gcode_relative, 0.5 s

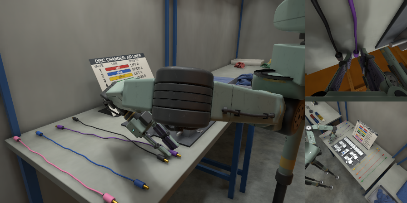R 519 19 25, -74 10 -66, -42 -84 34, 24. Base. Camera 438 567 362, 22 -93 -31, -97 -22 -2

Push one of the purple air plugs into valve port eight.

G91 G1 X0.6 Y-0.1 Z-0.1 A0.0 B-0.5 C-0.1 S0.0
